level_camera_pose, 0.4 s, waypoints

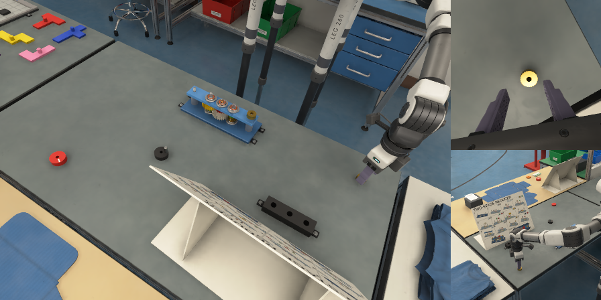R 440 613 420, -1 100 0, 82 1 57, 52. Base. Camera 662, 7 79 61, 100 -9 0
R610653355499600500582501557052 B500500500

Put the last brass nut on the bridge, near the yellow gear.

R610655355499600499582501557052
